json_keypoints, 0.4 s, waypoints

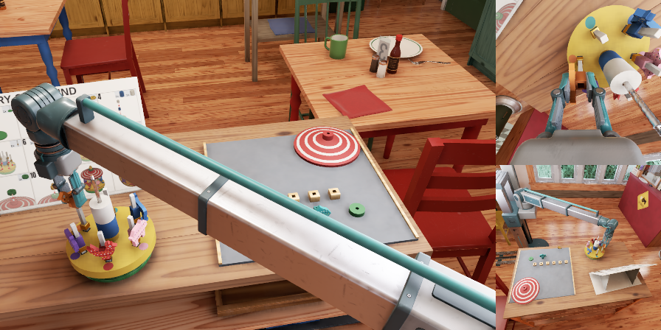R 786 -667 1009, 0 0 -100, -86 51 0, 24. Base. Camera 526 73 1649, -13 -77 -63, -98 18 -1
{"arm": {"points": [786.0, -666.5, 1129.2, 804.4, -677.9, 1009.2, 766.8, -655.6, 1009.3]}, "base": [0.0, 0.0, 0.000]}

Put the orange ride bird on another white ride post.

{"arm": {"points": [786.1, -666.7, 1082.1, 800.4, -675.4, 962.0, 771.1, -658.4, 962.1]}, "base": [-0.2, 0.0, 0.000]}
